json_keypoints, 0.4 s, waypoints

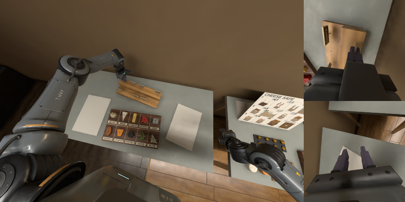R 409 -374 215, 49 -17 -86, -77 -54 -34, 36. L 587 426 101, 0 0 -100, 100 -1 0, 3. Base. Head 22 69. Camera 212 21 866, 34 13 -93, 37 -93 0
{"right": {"points": [349.8, -353.5, 317.4, 430.3, -358.5, 224.2, 386.7, -388.6, 205.1]}, "left": {"points": [587.7, 426.0, 220.9, 599.0, 425.9, 100.9, 576.0, 426.1, 100.9]}, "base": [0.0, 0.0, 0.000], "head": [0.378, 1.200]}

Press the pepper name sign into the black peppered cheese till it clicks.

{"right": {"points": [349.6, -353.6, 317.3, 430.1, -358.5, 224.1, 386.6, -388.7, 205.1]}, "left": {"points": [587.7, 425.9, 231.9, 597.4, 425.9, 111.9, 577.4, 426.1, 111.9]}, "base": [-0.1, 0.0, 0.000]}
